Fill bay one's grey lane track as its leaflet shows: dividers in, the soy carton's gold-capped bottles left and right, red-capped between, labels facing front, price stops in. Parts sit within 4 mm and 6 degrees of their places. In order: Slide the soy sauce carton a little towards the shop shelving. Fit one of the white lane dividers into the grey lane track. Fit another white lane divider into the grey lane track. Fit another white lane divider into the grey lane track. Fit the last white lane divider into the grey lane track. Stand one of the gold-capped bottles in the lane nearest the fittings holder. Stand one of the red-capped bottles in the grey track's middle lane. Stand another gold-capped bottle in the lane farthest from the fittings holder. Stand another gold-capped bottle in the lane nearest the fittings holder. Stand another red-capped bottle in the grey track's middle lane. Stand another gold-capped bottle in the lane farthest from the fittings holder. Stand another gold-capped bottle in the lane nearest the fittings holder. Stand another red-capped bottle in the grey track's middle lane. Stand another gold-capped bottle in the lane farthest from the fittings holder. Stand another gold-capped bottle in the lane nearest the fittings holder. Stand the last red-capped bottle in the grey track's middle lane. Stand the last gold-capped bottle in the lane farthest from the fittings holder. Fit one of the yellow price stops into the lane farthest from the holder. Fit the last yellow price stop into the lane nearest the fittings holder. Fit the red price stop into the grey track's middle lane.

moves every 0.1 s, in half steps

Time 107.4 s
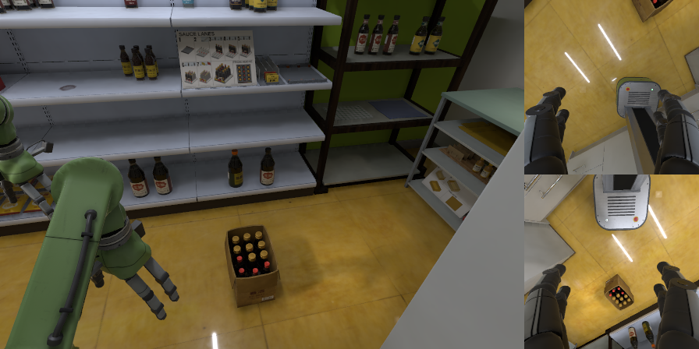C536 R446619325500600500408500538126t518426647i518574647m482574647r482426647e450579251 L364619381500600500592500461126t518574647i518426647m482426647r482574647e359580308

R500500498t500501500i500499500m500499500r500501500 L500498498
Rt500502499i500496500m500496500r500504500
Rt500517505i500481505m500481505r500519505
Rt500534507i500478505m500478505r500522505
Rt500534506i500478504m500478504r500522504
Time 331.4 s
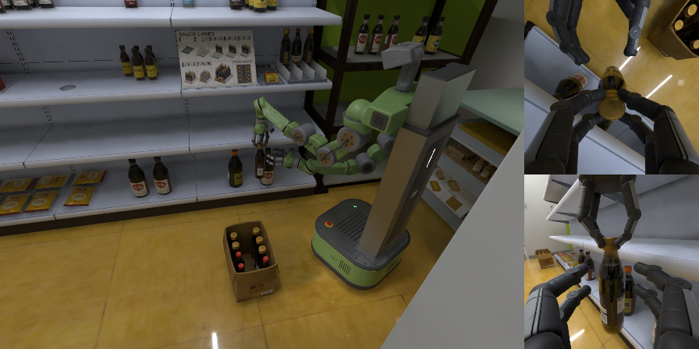C536 R518727610411500545545501589064t519460646i518540647m482540647r482460647e651718583 L501714619500600501442500418015t519515645i518484645m482485645r482516645e556665566

L503492500500458500500i504544469m504542470r504457471
L503492500500440500500i504544468m504542470r504457471e497498503
L502490499500424500500t497471484i504544468m504542470r504457471e497502503
L503492497500412500500i504544468m504542470r504457471e498500501
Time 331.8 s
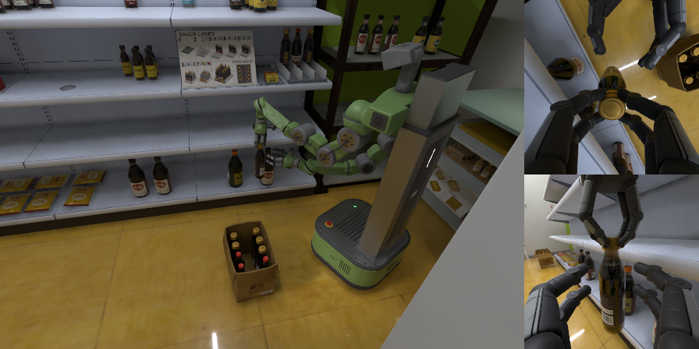C536 R518727610411500545545501589064t519460646i518540647m482540647r482460647e651719583 L501714619500600500487500401015t519515645i518484645m482485645r482516645e556665566

L503490497500404500500i504544468m504542470r504457470e498496501
L503492500500400500500i504544468m504542470r504457471e500496503
L503492500500400500500i504544468m504542470r504457471e498494504
L503492500498400501500i504544468m504542470r504457471e500492503
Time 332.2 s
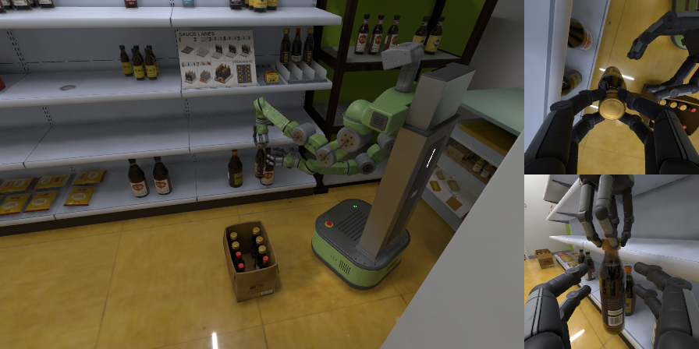C536 R518727610411500545545501589064t519460646i518540647m482540647r482460647e651718583 L501714619500600500549500413015t519515645i518484645m482485645r482516645e556665566

L502492499498400501500i504544468m504542470r504457471e498496504
L503492500500400500500i504544468m504542470r504457471e497496503
L503492500501400502500i504544468m504542470r504457471e498498501
L503490500501400502500i504544468m504542470r504457471e498498501
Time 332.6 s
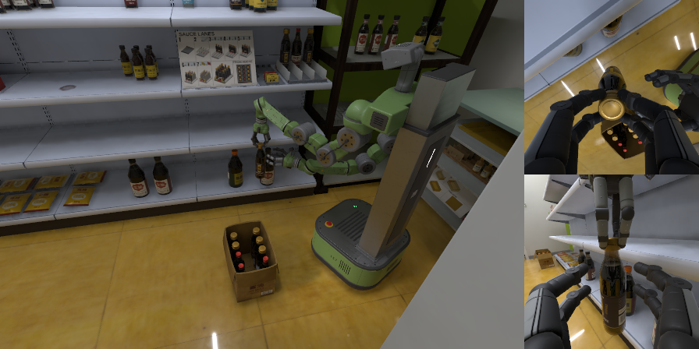C536 R518727610411500545545501589064t519460646i518540647m482540647r482460647e651718583 L501714619500600499597500477015t519515645i518484645m482485645r482516645e556664566

L503490497500402500500i504544468m504542470r504457471e497496503
L503492497500408500500i504544468m504542470r504457471e497498503
L502492499500416500500i504544468m504542470r504457471e497496503
L503492500500432500500i504544468m504542470r504457471e497494503
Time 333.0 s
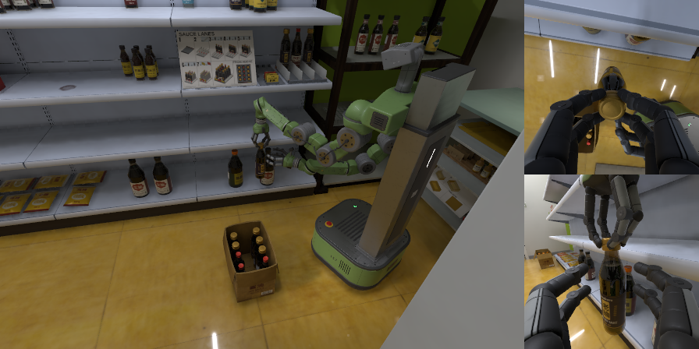C536 R518727610411500545545501589064t519460646i518540647m482540647r482460647e651719583 L501715619501600499594500535015t519515645i518484645m482485645r482516645e556664566

L503490500501446502500i504544468m504542470r504457471e497498503
L502490499501464502500i504544468m504542470r504457471e498502501
L502492499500478500500i504544468m504542470r504457471
Li504544468m504542470r504457471
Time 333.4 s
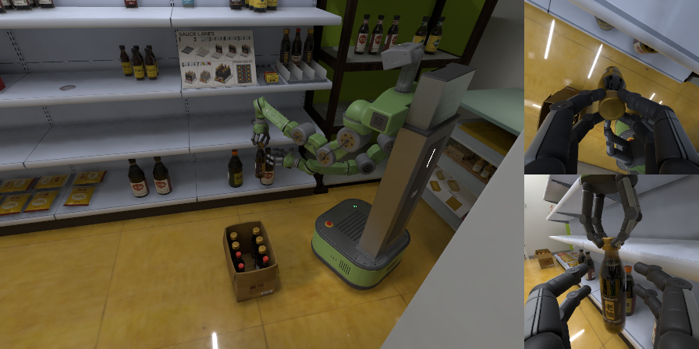C536 R518727610411500545545501589064t519460646i518540647m482540647r482460647e651719583 L501714619501600499578500562015t519515645i518484645m482485645r482516645e556665566

Li504544468m504542470r504457470
Li504544468m504542470r504457471
Li504544468m504542470r504457471
Li504544468m504542470r504457471
L503492500500498500500i504544468m504542470r504457471
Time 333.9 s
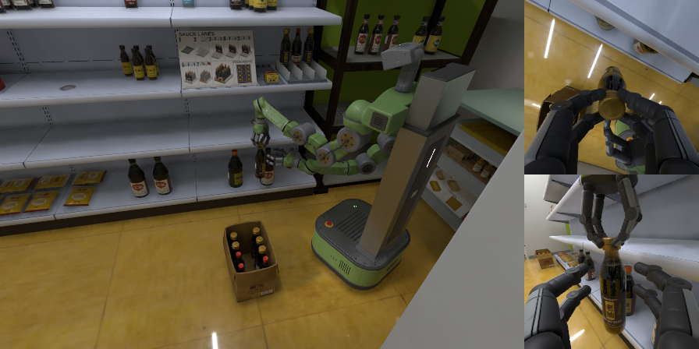C536 R518727610411500545545501589064t519460646i518540647m482540647r482460647e651719583 L501714619501600499579500562015t519515645i518484645m482485645r482516645e556664566

Li504544468m504542470r504457471
Li504544468m504542470r505457471
Li504544468m505542470r505457471
Li504544468m505542470r505457471
L503490497i504544468m505542470r505457471
Li504544468m505542470r505457471
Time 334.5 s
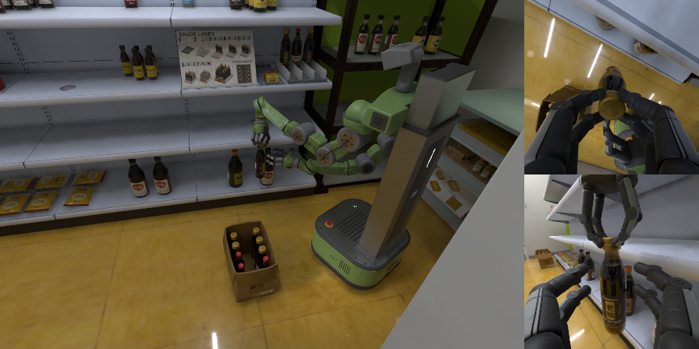C536 R518727610411500545545501589064t519460646i518540647m482540647r482460647e651719583 L501714619501600499578500563015t519515645i518484645m482485645r482516645e556664566

Li504544468m505542470r505457471
L504492499i505544468m505542470r505457471
Li505544468m505542470r505457471
Li505544468m505542470r505457471
Li505544468m505542470r505457471
Rt500502500i500498500m500498500r500502500 Li505544468m505542470r505457471
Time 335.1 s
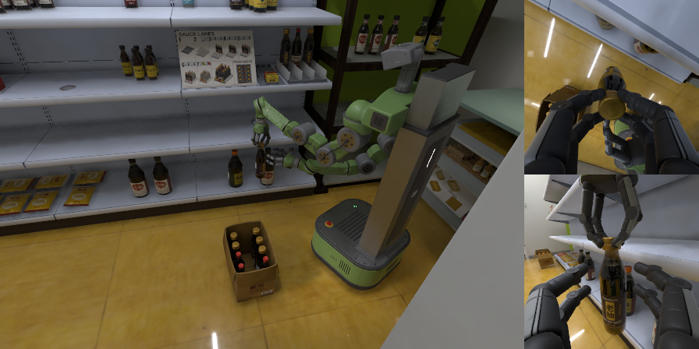C536 R518727610411500545545501589064t519460646i518540647m482540647r482460647e651719583 L502714619501600499578500563015t519515645i518484645m482485645r482516645e556664566

R495496504t500503500i500496500m500496500r500504500 Li505544468m505542470r505457471
R486496509t500513498i500481497m500481497r500519497 Li505544468m505542470r505457471
R470498517t500502500i500498500m500498500r500503500 Li505544468m505542470r505457471
R455498524502498499500 Li505544468m505542470r505457471
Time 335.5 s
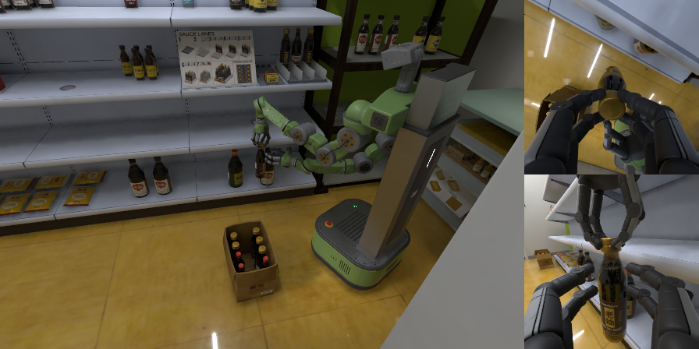C536 R513727613411500545545500589048t519467646i518531646m482531646r482469646e648717583 L502714619501600499578500563015t519515645i518484645m482485645r482516645e556664566

R449496526 Li505544468m505542470r505457471
R454498525 Li505544468m505542470r505457471
R464496519m500501500r500498500 Li505544468m505542470r505457471
R476496512 Li505544468m505542470r505457471
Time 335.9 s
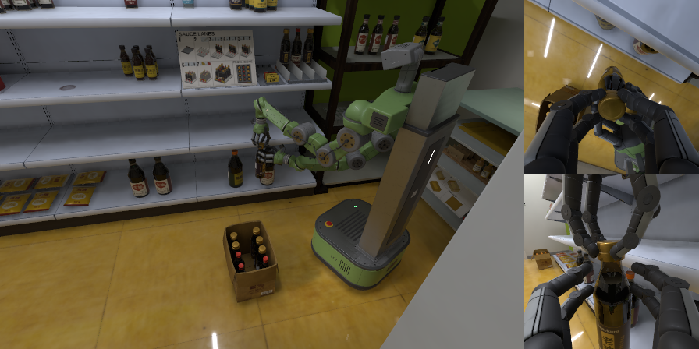C536 R505727617410500544544500590057t519464646i518536647m482537647r482464647e637713585 L502714619501600499578500563015t519515645i518484645m482485645r482516645e556664566

R488498507 Li505544468m505542470r505457471
Li505544468m505542470r505457471
Li505544468m505542470r505457471
Li505544468m505542470r505457471
Rt500502500i500498500m500498500r500502500 Li505544468m505542470r505457471
Rt500507500i500493500m500493500r500507500 Li505544468m505542470r505457471
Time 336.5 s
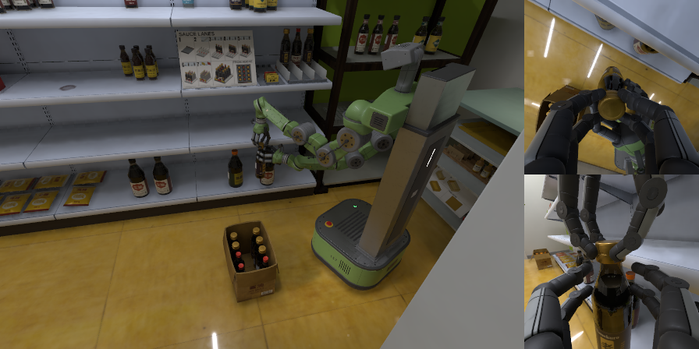C536 R503727618410500544544500590056t519464646i518536647m482537647r482464647e635712586 L502714619501600499578500563015t519515645i518484645m482485645r482516645e556664566

Rt500512500i500488500m500492500r500512500 Li505544468m505542470r505457471
Rt500512500i500488500m500501500r500499500 Li505544468m505542470r505457471
Rt500512500i500488500m500501500r500499500 Li505544468m505542470r505457471
Rt500501500i500497499m500494499r500506499 Li505544468m505542470r505457471
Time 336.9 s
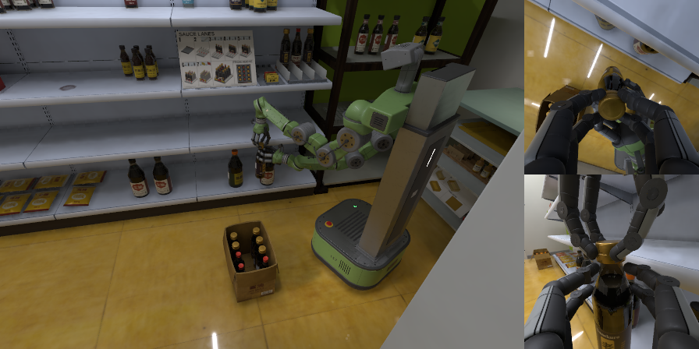C536 R503727618410500544544500590030t519477647i518524647m482537647r482464647e635712586 L502714619501600499578500563015t519515645i518484645m482485645r482516645e556664566

Rt500509496i500485494m500477495r500523494 Li505544468m505542470r505457471
Rt500520490i500469485m500461486r500539486 Li505544468m505542470r505457471
Rt500528485i500460477m500452478r500548478 Li505544468m505542470r505457471
Rt500527486m500452478r500548478 Li505544468m505542470r505457471
Rt500529485i500459476m500450476r500550475 Li505544468m505542470r505457471
Rt500529484i500458474m500448474r500551474 Li505544467m505542470r506457470
Li505544467m506542470r506457470
Li505544467m506542470r506457470
R504504499 L502498499i505544467m506542470r506457470
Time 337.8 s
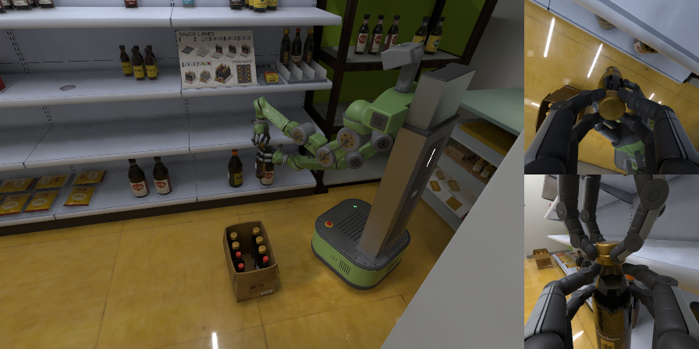C536 R503727618410501544544500590025t519480645i518521645m482534646r482468646e635712586 L502714619501600499578500563015t519515645i518484645m482485645r482517645e556664566

R504520499e498518501 L502514499i505544467m506542470r506457470e498520501
R504538499e498536501 L502530499i505544467m506542470r506457470e497538503
R503548500e497546500 L500542500i505544467m506542470r506457470e498546501
R503548500e497544500 L500542500i505544467m506542470r506457470e498544501
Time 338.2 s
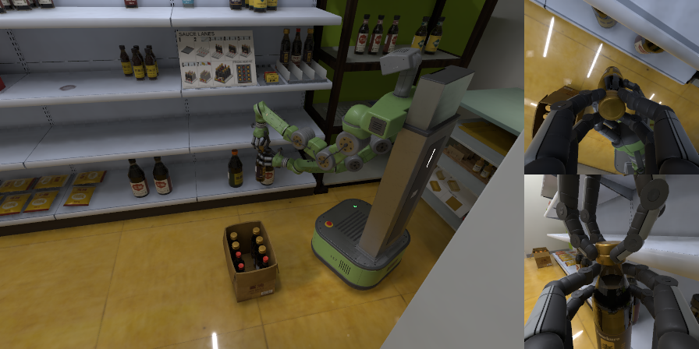C536 R503734619410501544544500590025t519480645i518521645m482534646r482468646e634718586 L502722619501600499578500563015t519515645i518484645m482485645r482517645e556672566

R504542499e498544501 L502536499i505544467m506542470r506457470e498542501
R504530499e500544500 L502524499i506544467m506542470r506457470e498536501
R504514499e503530500 L502508499i506544467m506542470r506457470
Li506544467m506542470r506457470
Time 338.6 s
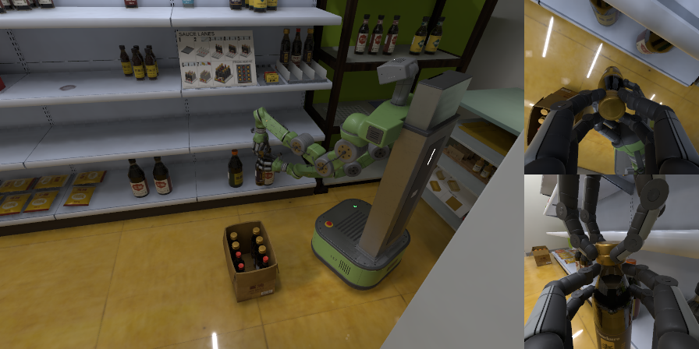C536 R503742619410501544544500590025t519480645i518521645m482533646r482468646e635726586 L502730619501600499578500563015t519515645i518484645m482485645r482517645e556680566

Li506544467m506542470r506457470
Li506544467m506542470r506457470
Li506544467m506542470r506457470
L502496499t498474486i504540473m504538475r505461476
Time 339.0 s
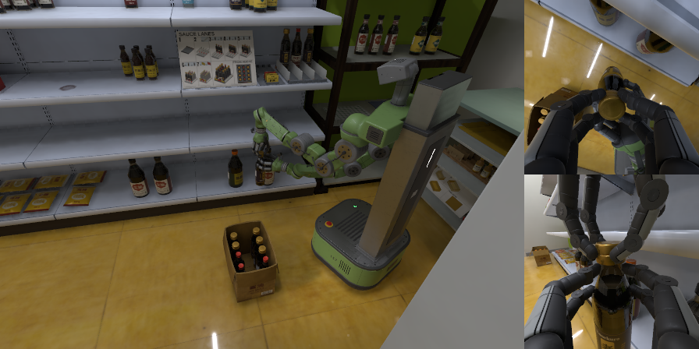C536 R503742618410501544544500590025t519480645i518521645m482534646r482468646e635726586 L502730619501600499578500563015t519515645i518484645m482485645r482517645e556680566

Lt499489496i503519492m503517493r503482493
Lt500501500i500500501m500500501r500500501
Lt500501500i500499500m500499500r500501500
Lt500501499i500499499m500499499r500501499
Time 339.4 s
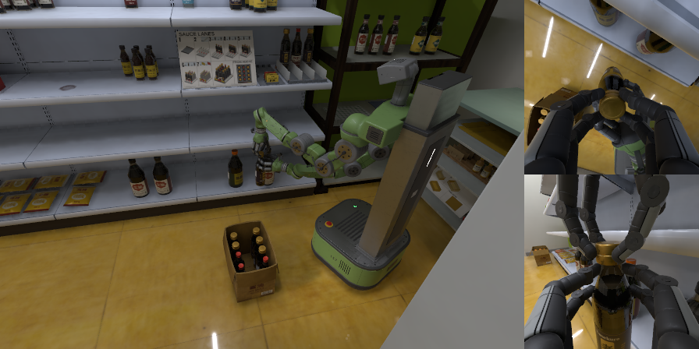C536 R503742619410501544544500590025t519480645i518521645m482533646r482468646e635726586 L502730619501600499578500563019t519518646i518483647m482484646r482519647e556680566

Lt500501499i500499499m500498499r500500499
R502490499 Lt499503500i500495500m500496500r500502499
Lt499508500i500492500m500491500r500505499
Lt499509501i500492501m500490501r500506500
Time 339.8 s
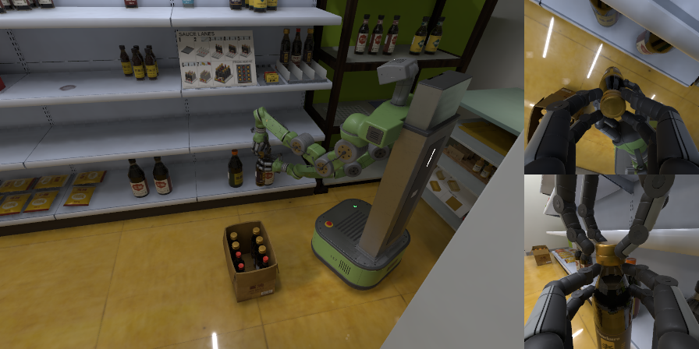C536 R503743618410501544544500590025t519480645i518521645m482533646r482468646e635726586 L502729619501600500578500563028t519522646i518478646m482479646r482524646e556679566

Lt500505501m500494501r500506501
Lr500502501
L503490500
L503480500r500499500
